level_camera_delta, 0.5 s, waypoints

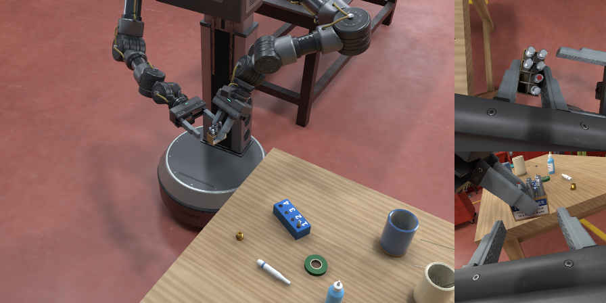R -47 956 1134, 66 9 -75, -75 0 -66, 70. L -17 943 1098, -46 79 -40, -66 0 75, 27. Camera 1057, 1 68 73, 100 -1 0

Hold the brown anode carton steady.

R508500491500500500495 L500499500500500500495
